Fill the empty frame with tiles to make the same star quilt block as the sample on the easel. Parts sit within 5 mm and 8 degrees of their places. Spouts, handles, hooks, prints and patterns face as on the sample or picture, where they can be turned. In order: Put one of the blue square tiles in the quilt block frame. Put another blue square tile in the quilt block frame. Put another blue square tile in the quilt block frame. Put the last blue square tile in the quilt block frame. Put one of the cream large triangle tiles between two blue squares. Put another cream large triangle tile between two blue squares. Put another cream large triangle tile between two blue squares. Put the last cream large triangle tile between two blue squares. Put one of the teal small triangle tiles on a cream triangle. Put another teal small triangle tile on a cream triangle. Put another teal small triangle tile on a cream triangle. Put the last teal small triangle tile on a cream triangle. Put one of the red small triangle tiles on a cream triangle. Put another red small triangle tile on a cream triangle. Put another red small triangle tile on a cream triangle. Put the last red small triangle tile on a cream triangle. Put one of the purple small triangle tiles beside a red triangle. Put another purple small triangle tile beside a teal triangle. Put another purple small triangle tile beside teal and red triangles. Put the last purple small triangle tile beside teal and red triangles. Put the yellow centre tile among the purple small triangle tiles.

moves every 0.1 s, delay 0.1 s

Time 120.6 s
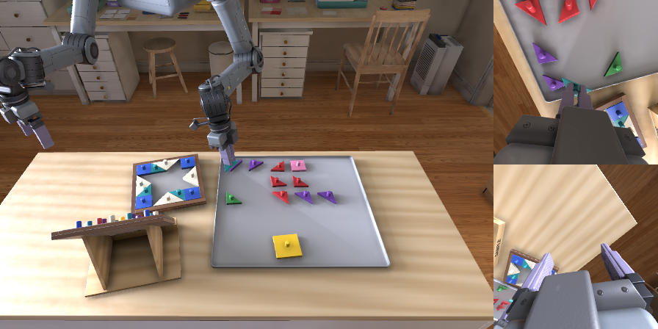C544 R347648433500600500420500559094e356617519 L481679440517598492457500410012e505632525

L447503502500494501500
L448503502500495501500
L452503501500496500500
L459502501500496500500
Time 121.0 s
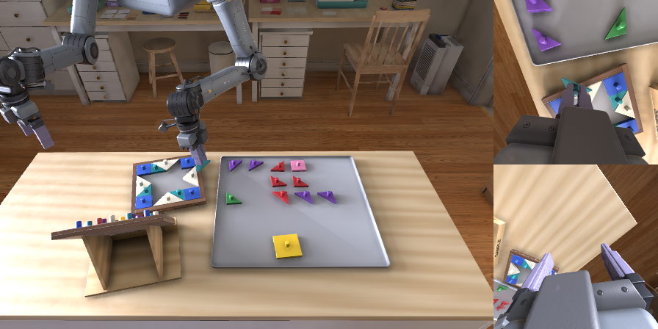C544 R347648433500600500420500559094e356617519 L455681442517598494465500406012e505633512

L470502500
L481502500500499500500
L491501500500499500500
hold
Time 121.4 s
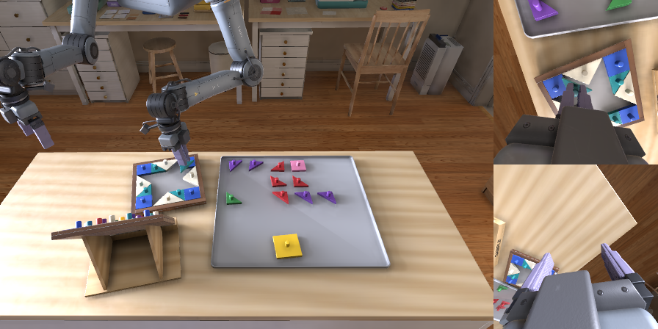C544 R347648433500600500420500559094e356617519 L448681442517598494468500405012e501633507

L500500500
hold
L500501500
L500506499
L500511500
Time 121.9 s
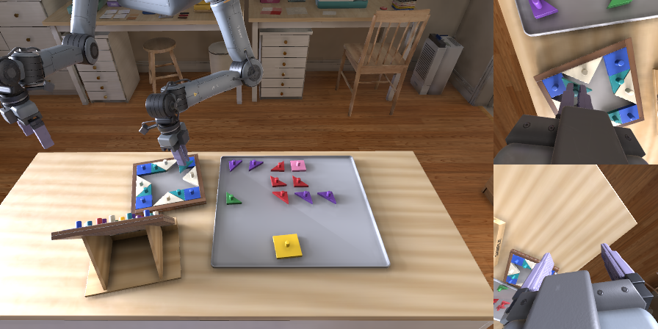C544 R347648433500600500420500559094e356617519 L448682442517598494468500405012e500634508

L500513500
L501513500
L502510501
L502507502
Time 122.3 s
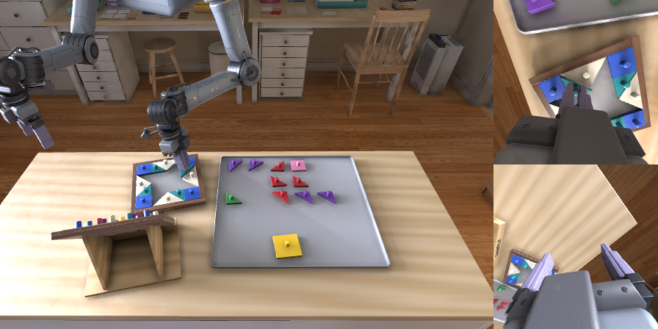C544 R347648433500600500420500559094e356617519 L448688442517598494468500405012e498634510

L503504502
L503502502500500500510
L502500501500500500508
hold
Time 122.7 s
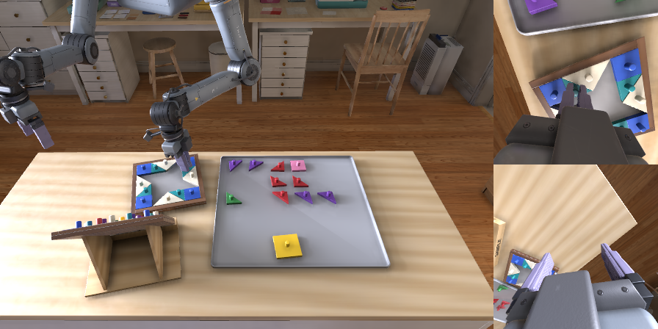C544 R347648433500600500420500559094e356617519 L449689443517598494468500405012e499634511

L500500500
hold
hold
hold
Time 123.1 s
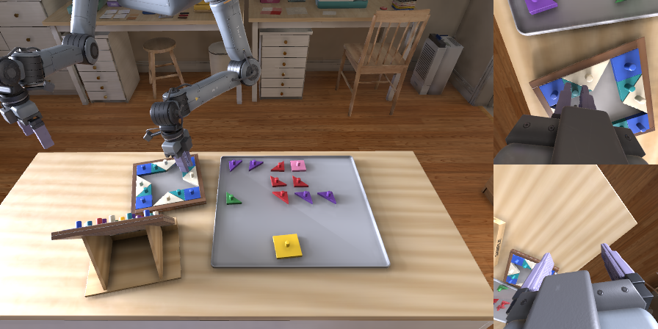C544 R347648433500600500420500559094e356617519 L449689443517598494468500405020e499634511

hold
L500497500
L501494500
L503492500
L507492501500500500507
L516492502500499501500
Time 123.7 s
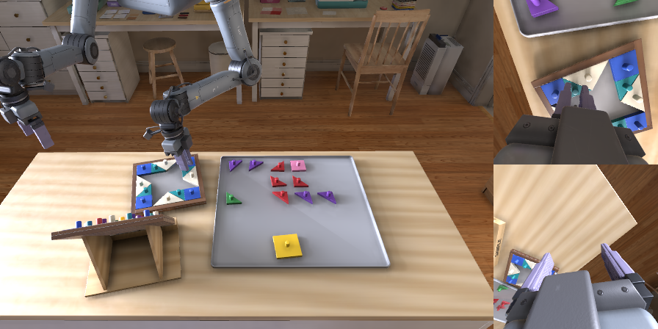C544 R347648433500600500420500559094e356617519 L451686443517598494468500405020e501634511

L527492503
L538494503501499501500
L546497503501498502500
L550499504501497503500
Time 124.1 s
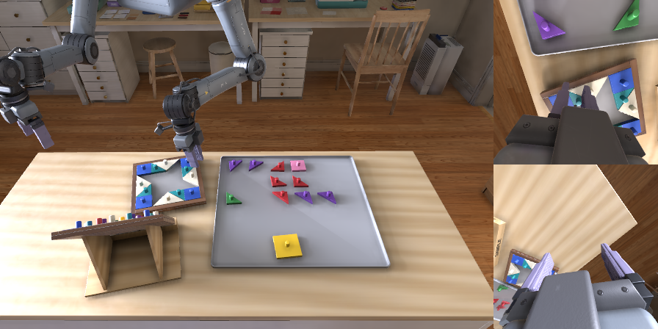C544 R347648433500600500420500559094e356617519 L464683444515599495469500405027e504633522

L553500505501496503500
L554500504501495503500
L555501504501495504500
L554503505501495504500
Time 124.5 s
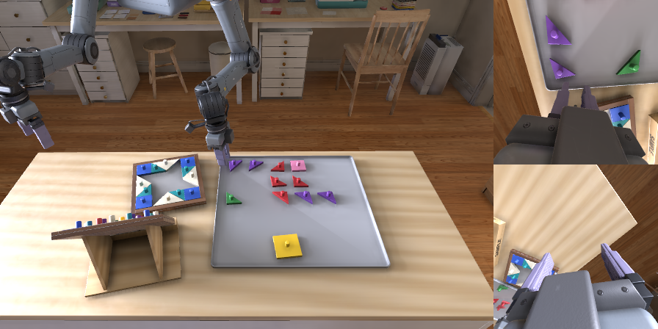C544 R347648433500600500420500559094e356617519 L488683446509600498475500403027e495635534

L554504505501495504500
L554505504501496503500
L552506504501497503500
L547506504500497502500
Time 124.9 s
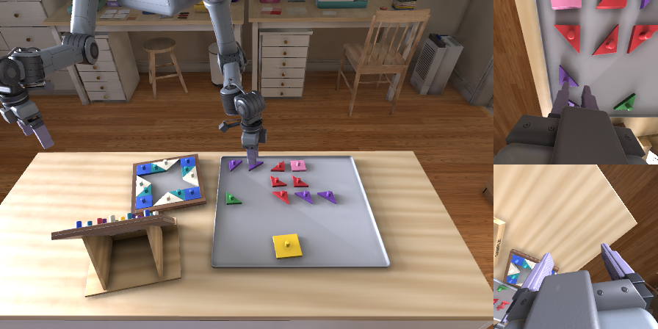C544 R347648433500600500420500559094e356617519 L515685448502600500483500402027e484637530

L541505503500497501500
L530504502500498501500
L520503501500499501500
L509502500
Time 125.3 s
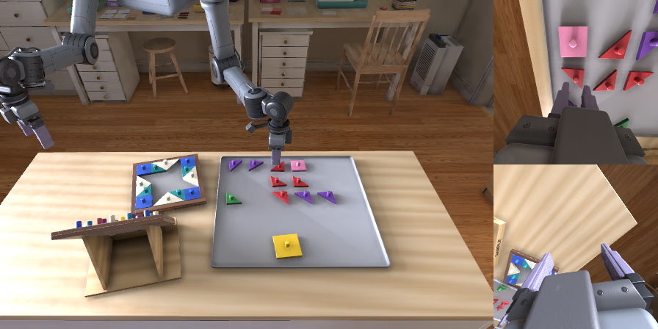C544 R347648433500600500420500559094e356617519 L529687450500600500486499401027e482638524

hold
hold
hold
L500505500
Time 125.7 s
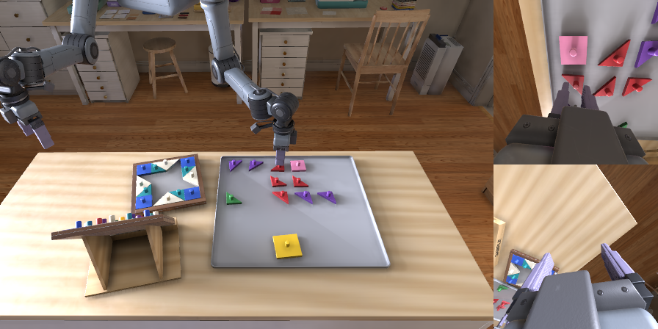C544 R347648433500600500420500559094e356617519 L529687450500600500486500401027e482638523

L500510500
L499513499
L500512499500500500473
L500507500
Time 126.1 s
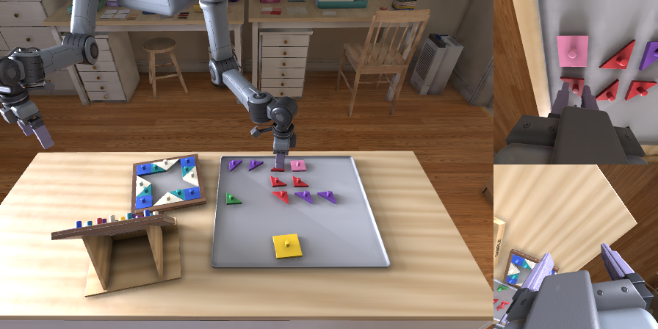C544 R347648433500600500420500559094e356617519 L529692449500600500486500401027e480638522

L500503500
hold
hold
L500500500
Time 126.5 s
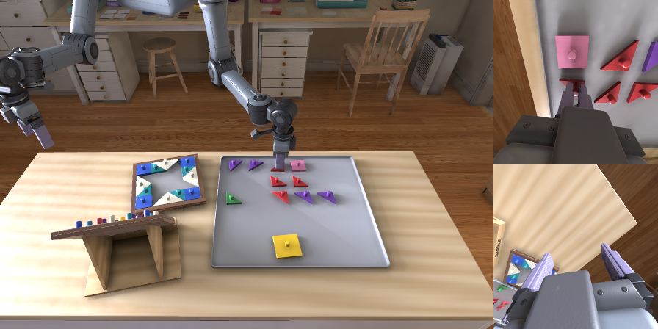C544 R347648433500600500420500559094e356617519 L529693449500600500486500401012e479638521

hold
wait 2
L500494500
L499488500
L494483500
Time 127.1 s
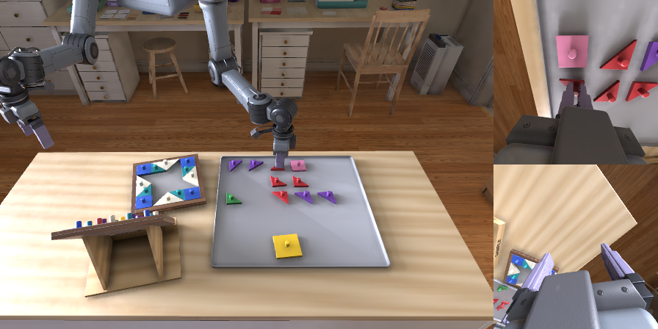C544 R347648433500600500420500559094e356617519 L529690449500600500486500401012e481638522

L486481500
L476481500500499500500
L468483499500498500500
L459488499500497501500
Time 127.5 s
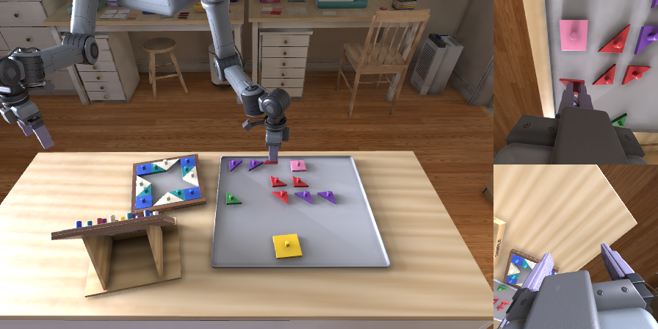C544 R347648433500600500420500559094e356617519 L517681449501600500488500401013e485637529

L452494499500497501500
L448498500500497500500
L449499500500496500500
L450500499500495501500
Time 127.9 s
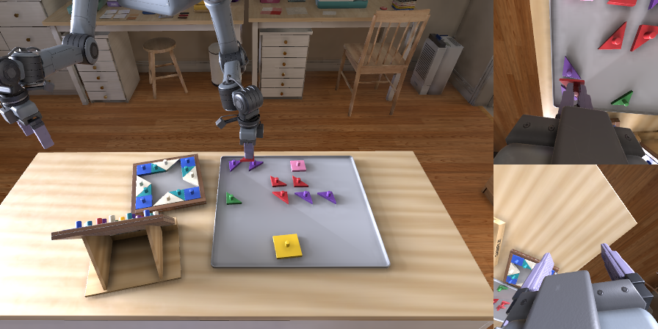C544 R347648433500600500420500559094e356617519 L494680449501600500494500400012e489636536

L449500498500494501500
L449500498500494501500
L449500499500495501500
L449501498500495501500
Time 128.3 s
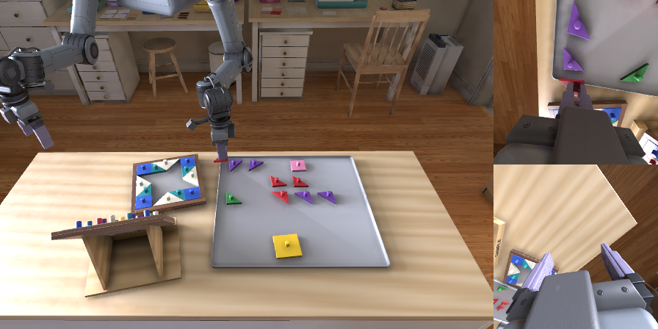C544 R347648433500600500420500559094e356617519 L471680449500600500502500400012e494635533

L449502498500495500500
L449502498500496500500
L451503498500496501500
L455503499500497501500
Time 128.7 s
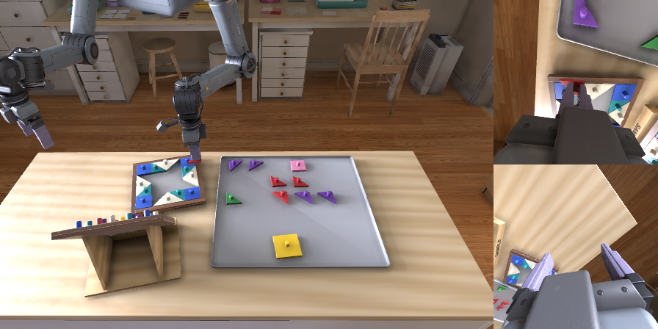C544 R347648433500600500420500559094e356617519 L449682449500600500509500400012e495636523

L462503499500498501500
L473502499
L481501500500499500500
L491500500
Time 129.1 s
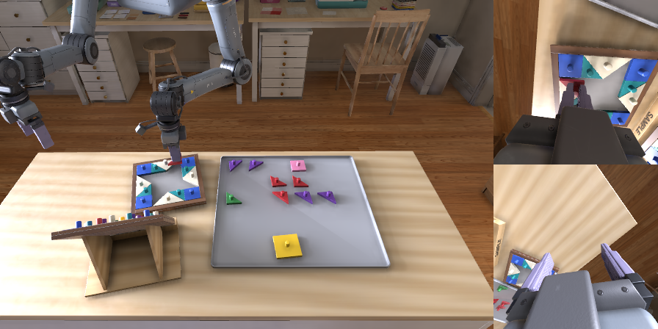C544 R347648433500600500420500559094e356617519 L439683449500600500510500401012e491637517

hold
hold
hold
L500507500
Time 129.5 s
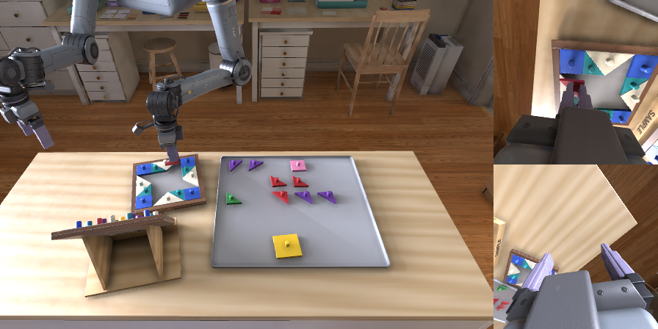C544 R347648433500600500420500559094e356617519 L438682449500600500511500401012e491637517

L500513500
L500514501
L500513500
L501510501
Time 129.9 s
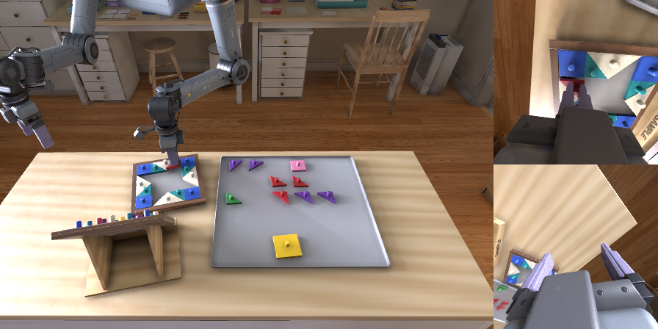C544 R347648433500600500420500559094e356617519 L438688449500600500511500401012e488637520

L501506502
L501504503
L501502503500500500510
L500501502500500500508
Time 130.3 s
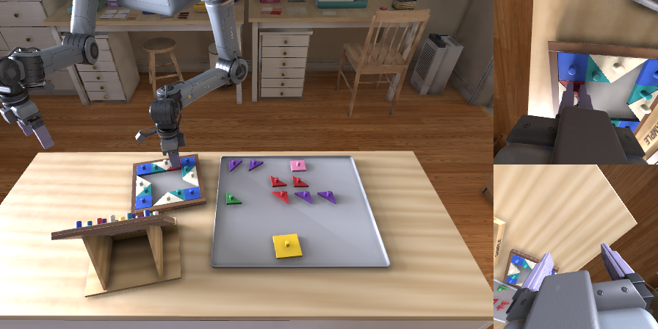C544 R347648433500600500420500559094e356617519 L438690450500600500511500401012e487637521

hold
hold
L500500500
hold
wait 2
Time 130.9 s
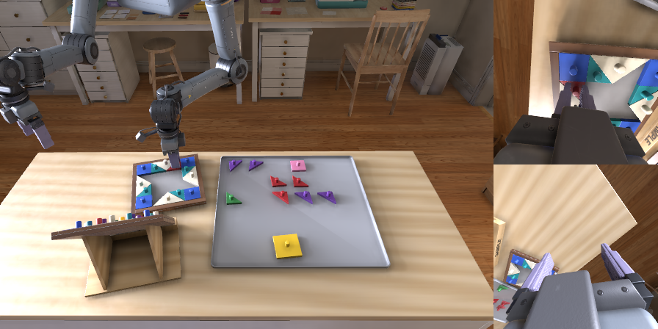C544 R347648433500600500420500559094e356617519 L438690450500600500511500401020e487637521

L501496500
L501493500
L502490499
L505489498500500500507
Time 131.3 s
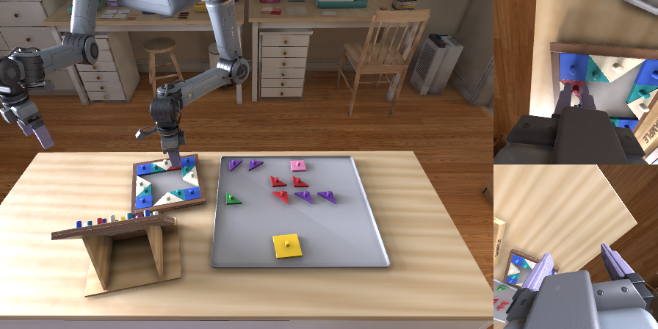C544 R347648433500600500420500559094e356617519 L439688450500600500511500401020e489637520

L514489495500501500500
L523490492
L532493488500502500500
L539496485500504500500
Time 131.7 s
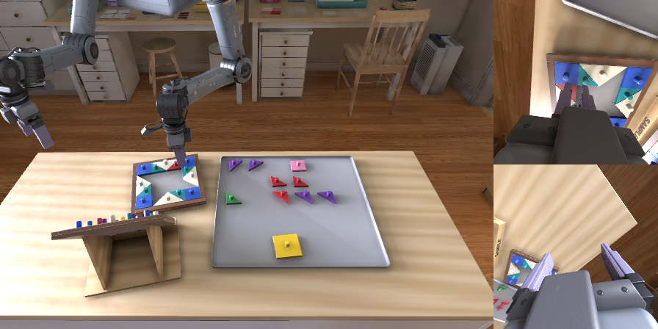C544 R347648433500600500420500559094e356617519 L449683446500600500509500400027e492637521

L544499484500505500500
L547500484500505500500
L548500483500506500500
L548500482500507499500
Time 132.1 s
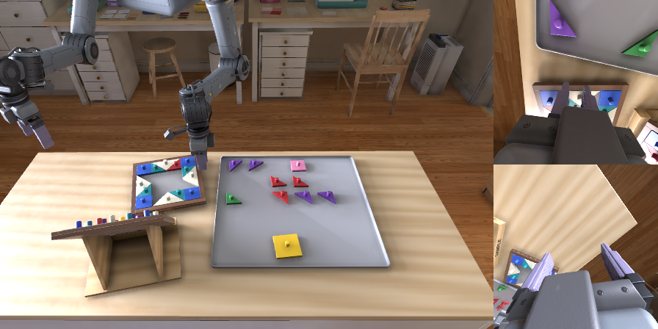C544 R347648433500600500420500559094e356617519 L469683439499600500500500400027e488637523

L548500482500508499500
L548500482499508500500
L547500483499508500500
L547500483500508499500
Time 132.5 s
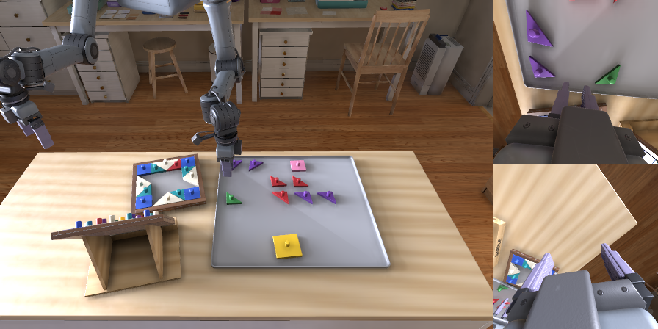C544 R347648433500600500420500559094e356617519 L490683431499600500488500401027e484638518

L548502482500507499500
L548503482500507499500
L547504483500506499500
L546505483500505500500
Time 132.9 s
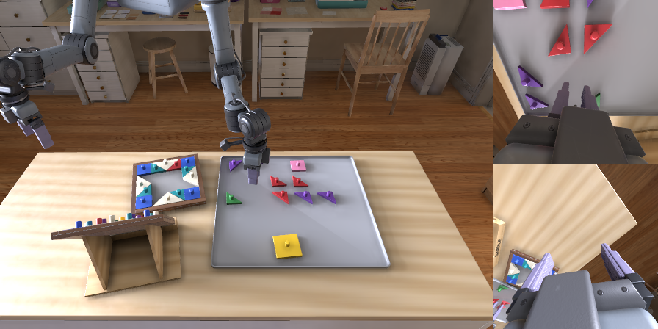C544 R347648433500600500420500559094e356617519 L511685423500600500477500403027e485637507

L542505484499504500500
L534505487499503499500
L525504491500503499500
L517502494
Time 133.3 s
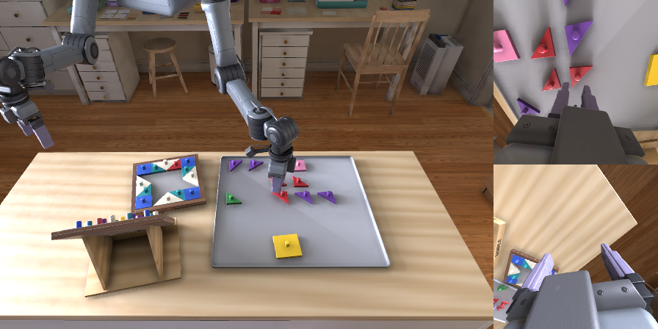C544 R347648433500600500420500559094e356617519 L527687417500600500472500404027e487634497

L509501497
hold
hold
hold
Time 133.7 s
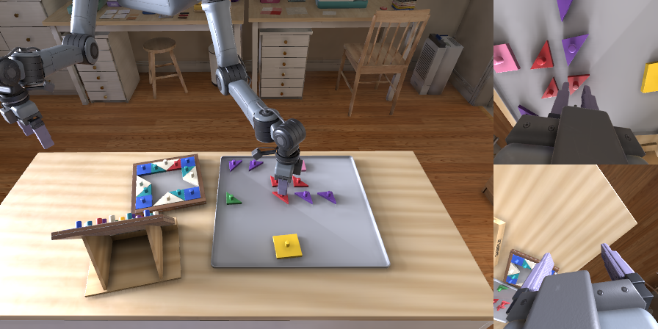C544 R347648433500600500420500559094e356617519 L529687416500600500472500404027e488634496

L499505500
L499511500
L499513500
L500511500500500500473
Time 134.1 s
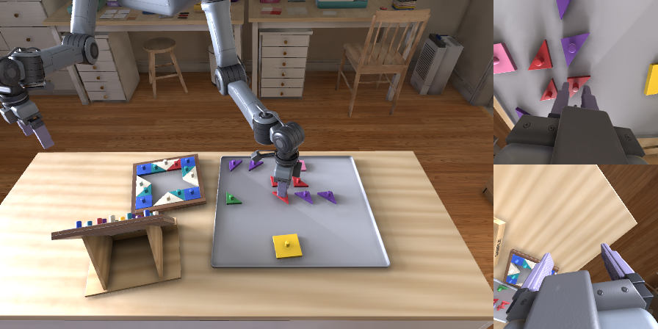C544 R347648433500600500420500559094e356617519 L529691416500600500472500404027e487634495

L500507500
L500503500
L500501500
hold
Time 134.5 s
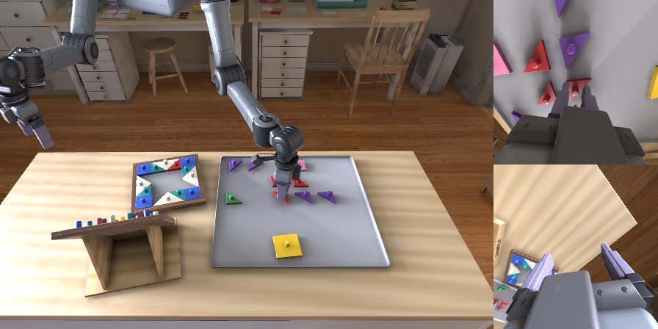C544 R347648433500600500420500559094e356617519 L529693416500600500472500404017e487634495

hold
hold
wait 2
L500494500
L499488500
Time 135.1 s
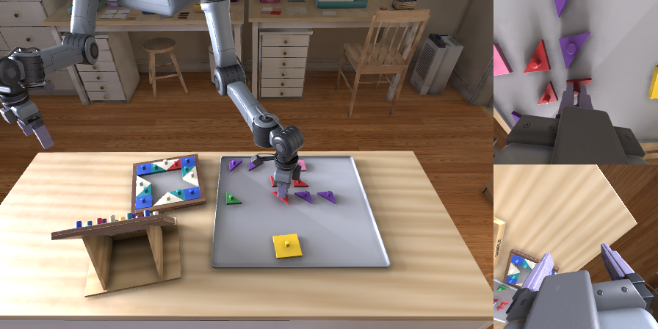C544 R347648433500600500420500559094e356617519 L529693416500600500472500404012e487634495

L494483501
L487481502
L476482504
L467484506500499500500
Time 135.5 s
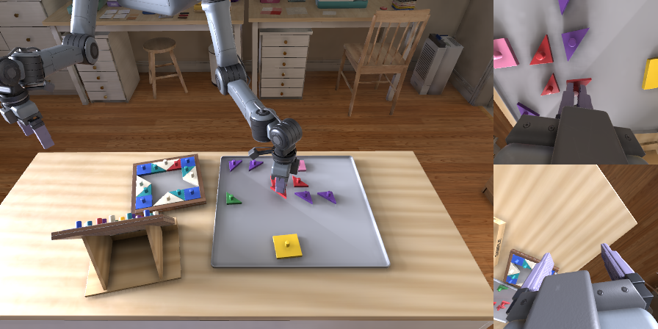C544 R347648433500600500420500559094e356617519 L525685417500600500472500404012e487635499

L459488507500498500500
L453493507500498500500
L450498508500498501500
L449500508500497501500
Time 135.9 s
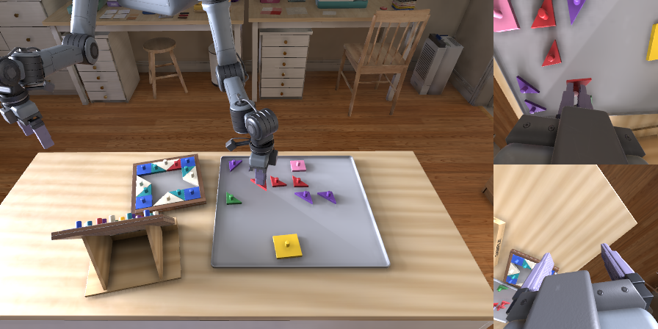C544 R347648433500600500420500559094e356617519 L506680420501600500474500403012e486637507

L450500508500497501500
L450500508500497500500
L449500508500496500500
L450500509500496501500
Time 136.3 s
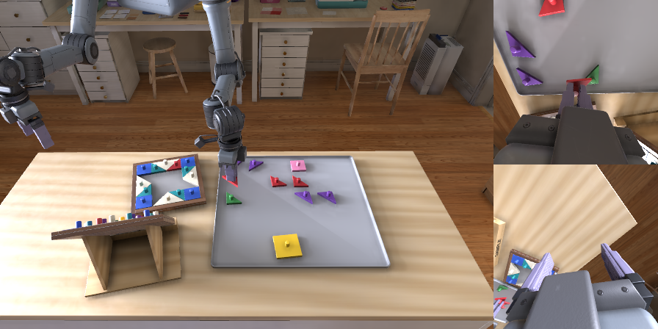C544 R347648433500600500420500559094e356617519 L483680424501600500479500402012e486637512

L450500508500496501500
L450500508500496500500
L450500508500496500500
L450500508500496501500
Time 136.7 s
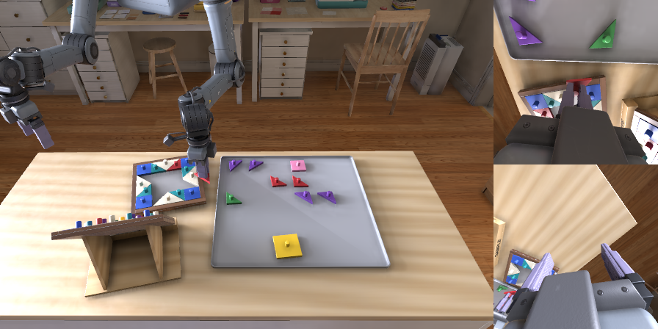C544 R347648433500600500420500559094e356617519 L458680429501600500486500401012e486637511

L449501508500497501500
L449502508500497501500
L450502508500497501500
L451503508501498500500
